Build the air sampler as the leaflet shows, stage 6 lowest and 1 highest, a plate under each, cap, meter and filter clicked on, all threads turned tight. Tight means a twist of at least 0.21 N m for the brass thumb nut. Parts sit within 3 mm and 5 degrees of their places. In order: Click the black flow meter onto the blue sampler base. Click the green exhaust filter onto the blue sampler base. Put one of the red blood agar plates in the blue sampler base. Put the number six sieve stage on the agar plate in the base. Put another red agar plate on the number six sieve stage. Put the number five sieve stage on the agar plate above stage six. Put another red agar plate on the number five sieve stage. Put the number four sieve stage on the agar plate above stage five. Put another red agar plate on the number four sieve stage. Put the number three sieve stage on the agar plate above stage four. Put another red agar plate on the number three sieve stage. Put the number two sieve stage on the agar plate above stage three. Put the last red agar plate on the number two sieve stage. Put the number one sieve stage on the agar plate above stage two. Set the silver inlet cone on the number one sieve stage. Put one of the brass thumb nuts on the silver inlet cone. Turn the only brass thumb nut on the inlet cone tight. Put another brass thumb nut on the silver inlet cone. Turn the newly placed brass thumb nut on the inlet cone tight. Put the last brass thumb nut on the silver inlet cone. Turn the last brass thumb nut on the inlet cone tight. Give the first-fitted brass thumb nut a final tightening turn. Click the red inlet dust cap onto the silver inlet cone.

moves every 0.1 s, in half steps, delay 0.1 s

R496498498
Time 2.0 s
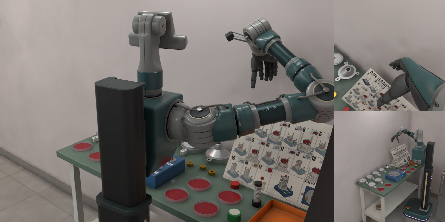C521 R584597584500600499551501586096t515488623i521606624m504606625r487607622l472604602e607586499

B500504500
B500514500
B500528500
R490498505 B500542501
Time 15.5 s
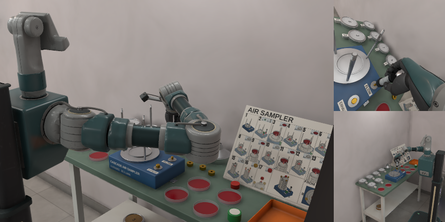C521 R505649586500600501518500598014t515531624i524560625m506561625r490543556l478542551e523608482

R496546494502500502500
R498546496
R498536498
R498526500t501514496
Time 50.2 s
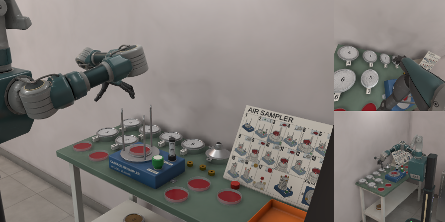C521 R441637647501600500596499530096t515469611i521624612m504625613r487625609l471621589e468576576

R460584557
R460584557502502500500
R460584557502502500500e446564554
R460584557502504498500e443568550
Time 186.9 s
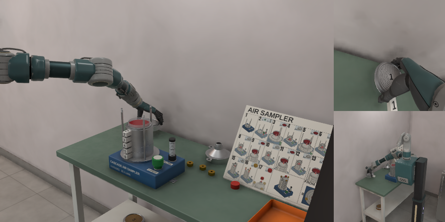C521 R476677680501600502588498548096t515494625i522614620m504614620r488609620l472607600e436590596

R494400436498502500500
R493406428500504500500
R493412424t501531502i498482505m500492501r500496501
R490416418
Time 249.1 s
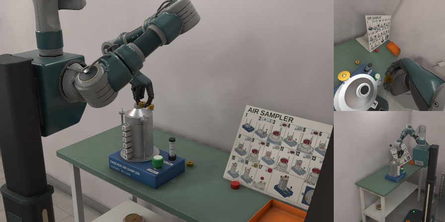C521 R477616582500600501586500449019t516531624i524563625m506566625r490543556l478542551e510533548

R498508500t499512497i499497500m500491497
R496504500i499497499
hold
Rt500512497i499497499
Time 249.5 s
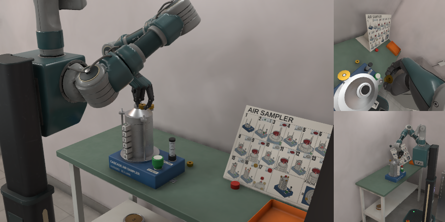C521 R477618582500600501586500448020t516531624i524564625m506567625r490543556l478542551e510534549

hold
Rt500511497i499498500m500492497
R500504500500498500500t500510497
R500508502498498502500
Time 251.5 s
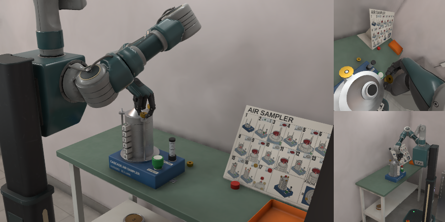C521 R478627583499600499587500450020t515531624i523564625m506567625r490543556l478542551e511540553

R498506500
Rt500513496m500490496
R496500500t501516495i499494498m500488495
hold
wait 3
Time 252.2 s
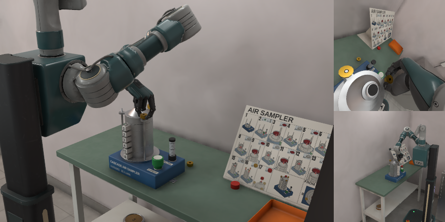C521 R478628583499600499587500450019t515531624i523564625m506567625r490543556l478542551e511540554

hold
R498500500500542498500t501522492i499492497m500486494
R498500500502586498500t502524491i499491497m500485494
R498500498502606498500t502525491e512518497
R498500498500606500500t502522492
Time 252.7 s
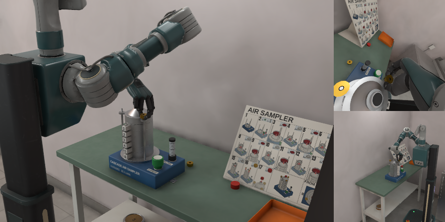C521 R479629583500600500561500421018t515532624i523564625m506567625r490543556l478542551e512542554

R498500498500608502500t502525490i498490497m499483493e526514474
R496500496500608502500
R496498496502608500500t502524491
R494500496500608502500t501523491m500484493e536508443
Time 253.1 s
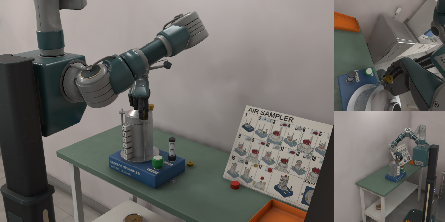C521 R479629583500600499488499401018t516532624i523564625m505567625r490543556l478542551e517545550

R494500498502608502500
R494498498502606500500t499522491i499491497m501486494e548528418
R494500498502606500500
R494500500502608502500t498521492e543534397
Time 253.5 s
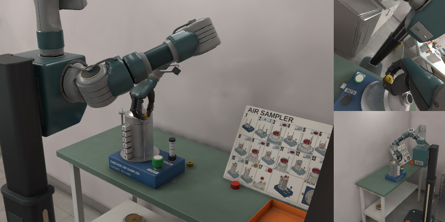C521 R479629582500600500422500437018t518532624i524564625m506566625r490543556l478542551e525547536

R492498501502608502500t498522492e534530391
R492498501502606502500e526532392
R492500503502606500500t498524491e519534396
R492498503502604500500e509520403
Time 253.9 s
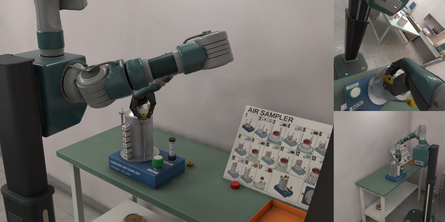C521 R478629581500600499400500510019t517531624i524563624m507566625r490543556l478542551e532553515

R494498504502594502500e499496422
R494500504502582500500
R494498504502568500500t499517495i499495499m499491497
R496496506502542500500t499505499i500499500m500497499
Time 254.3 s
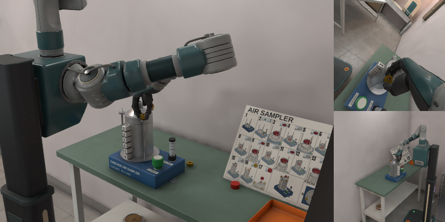C521 R478629581500600499427500568019t517530624i524563624m507565624r490543556l478542551e532553500

Rt500500499i500501500m500501500e499504488
R498498506t500500499i500502500m500502500
R498498504502490498500t500500499i500503500m500503500e508528493
R498500500502462498500t499501500i500503500m500504500e516552497
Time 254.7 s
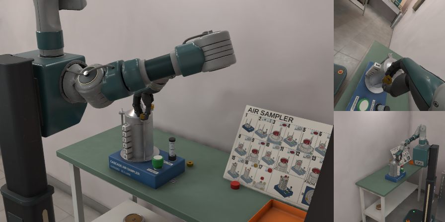C521 R478628582499600500436500577024t518526624i524564625m506566625r490543556l478542551e531551498

R500500498502436498500t498496500i500507500m500507500r500499502l500499501e517560513
R500500500500416498500t497495500m500505501r500498504l500498504
R498500500500404498500t497494500i500505501r500499503l501498506
R496500500500396500500t498497500i500503501r500499506l500500504
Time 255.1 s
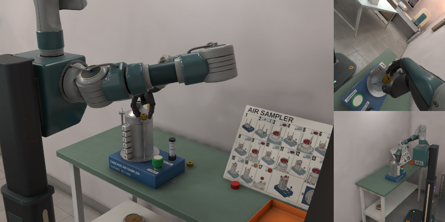C521 R478628582500600500408500539035t516522624i524571625m506573625r490541558l478540553e534560503

R496500498500396500500l500500502
R496500498500396500500t500501500r500500504l500500502
R496500498500396498500r500500502
R498500500500396498500r500500502
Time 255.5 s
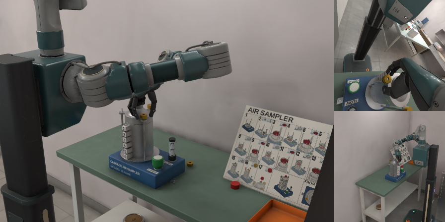C521 R478628582499600500406499466038t515520624i524573626m506573626r490541564l478540557e533562521

R498498500500396498500l500500502e472490586
R498500500500398498500e466478581
R496500500500398498500r500499501
R498500500500396498500l501499501
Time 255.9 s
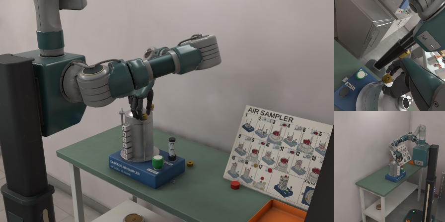C521 R478628583500600500455500411037t515521624i524573626m506573626r490541565l478540559e527560539

R498498500500396498500e466480555
R496500500500398498500e459454547
R494500500500398498500e456440537
R496498500500398498500e462444525
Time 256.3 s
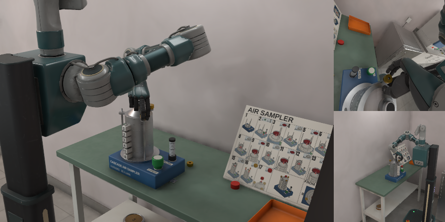C521 R478628583500600500528500404037t515521624i524573626m506573626r490540566l479539560e520555551

R496498500500398500500e473458512
R496500500500398500500
R496500498500398498500
R496498498500420498500t500505500i500494500m500494500
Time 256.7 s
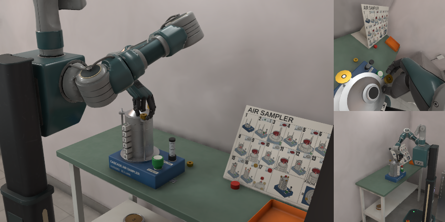C521 R478628583500600500586500448037t515521624i524573626m506573626r490540566l479539560e514546554

R496498498500460500500t500510500
R498500500t500505500i500494500m500494500
Rt500504500i500494500m500494500
Rt500502499i499498499m500497499
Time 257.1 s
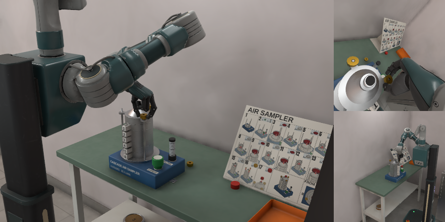C521 R478628583500600500596500474024t515528624i524567626m506568626r490540566l479539560e515545552

R496500500500500498500t501514496i499493498m500493497r500501498l500501498
Rt502525491i498489496m499488494r500500497l501500497
R496500500500500500500t502523492
Rt502523492i498489497m499486495r500500497l501500497
